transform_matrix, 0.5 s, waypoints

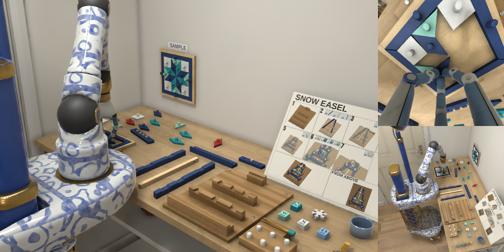R 353 313 42, 1 0 -100, 94 35 1, 8, tips 0 -13 146, 11 5 146, -9 5 146. Base. Camera -516 -963 696, 67 64 -37, 69 -72 0
matrix: -0.346 0.938 0.012 0.353 0.938 0.346 -0.001 0.313 -0.005 0.011 -1.000 0.042; gripper: 0.008; thumb: 0.000 -0.013 0.146; index: 0.011 0.005 0.146; middle: -0.009 0.005 0.146
base: 0.000 0.000 0.000

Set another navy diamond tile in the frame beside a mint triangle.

matrix: -0.346 0.938 0.013 0.352 0.938 0.346 -0.001 0.313 -0.006 0.011 -1.000 0.031; gripper: 0.000; thumb: 0.000 -0.007 0.143; index: 0.004 0.001 0.142; middle: -0.001 0.001 0.142
